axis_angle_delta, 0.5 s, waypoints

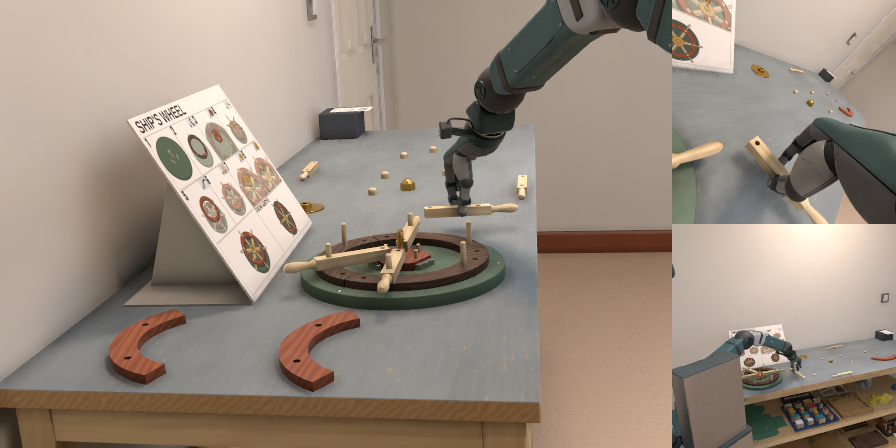R 105 -759 45, 9 0 -100, -8 -100 0, 6, tips 15 32 124, 16 61 125, 6 43 70. Base. Camera 748 597 417, -29 -92 -25, -95 32 -7

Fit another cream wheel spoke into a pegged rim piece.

position: 3.2 5.4 7.6; rotation: 0.06 0.12 0.99 3.5; gripper: 0.0; thumb: 0.1 0.9 -0.3; index: 0.1 -0.8 -0.2; middle: 0.0 0.0 -0.4
base: 0.0 0.0 0.0
